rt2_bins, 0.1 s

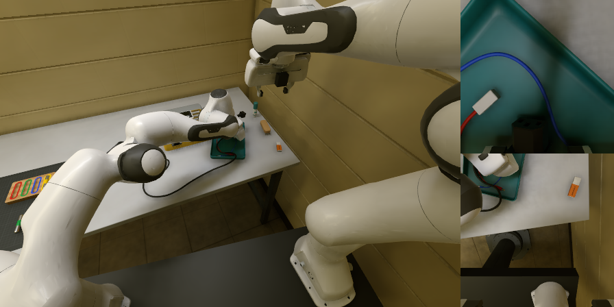R 485 -297 1155, 0 0 -100, 0 -100 0, 80. L 692 -200 805, 15 -23 -96, -89 -46 -3, 44. Camera -87 -17 1514, 66 -15 -74, -22 -98 0

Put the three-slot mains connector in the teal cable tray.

0 128 128 128 128 128 128 0 128 128 131 128 128 128 114
